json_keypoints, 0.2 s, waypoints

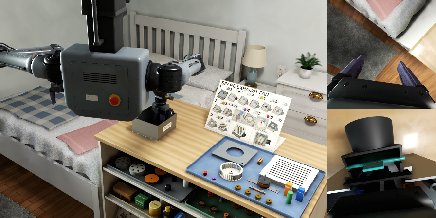R 524 -110 22, 0 0 -100, -38 -93 0, 17. L 331 401 181, 1 0 -100, 0 -100 0, 94. Base. Camera -1273 -488 1004, 88 18 -44, 20 -98 2
{"right": {"points": [524.8, -110.0, 142.4, 531.3, -93.1, 22.3, 517.4, -127.2, 22.4]}, "left": {"points": [330.1, 400.8, 301.4, 330.8, 343.9, 181.4, 331.1, 457.9, 181.5]}, "base": [0.0, 0.0, 0.000]}

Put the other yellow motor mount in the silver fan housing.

{"right": {"points": [524.6, -110.1, 138.3, 528.1, -101.0, 18.3, 520.6, -119.5, 18.3]}, "left": {"points": [330.4, 400.8, 301.3, 331.1, 343.8, 181.3, 331.4, 457.8, 181.3]}}
